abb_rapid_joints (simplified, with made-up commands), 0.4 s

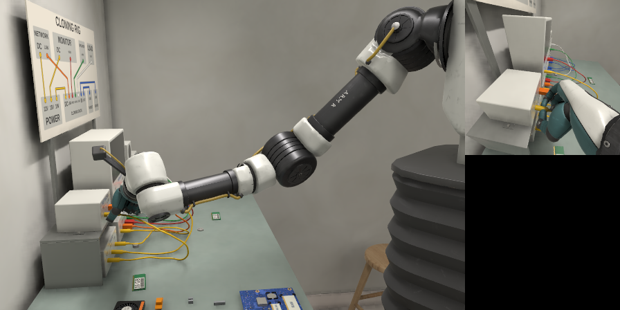R joints 20 34 59 -22 -81 136, 413 -676 140, 35 -45 -82, -70 -71 9, 0, tips 16 36 105, 19 56 108, 6 45 62, -11 43 56, -22 42 51. Torso joints 444. Base. Camera 768 135 470, -66 -72 -21, -73 68 0
MoveAbsJ [20.3,34.0,59.1,-21.6,-81.1,135.6], v10, fine, tool0;
g_MoveTo 0.0;
Set_thumb [15.5,36.0,105.5];
Set_index [18.5,55.6,108.4];
Set_middle [6.4,45.0,62.5];
Set_ring [-10.6,43.1,56.4];
Set_little [-21.8,41.6,51.3];
Set_torso [443.9];
Set_base [0.0,0.0,0.0];

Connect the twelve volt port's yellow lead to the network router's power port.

MoveAbsJ [22.1,33.9,56.8,-22.2,-79.8,135.6], v30, fine, tool0;
Set_thumb [20.7,59.0,90.4];
Set_index [23.8,34.1,91.4];
Set_middle [6.4,45.0,62.4];
Set_ring [-10.8,43.3,56.1];
Set_little [-21.8,41.5,51.6];
Set_base [0.2,-0.1,0.0];
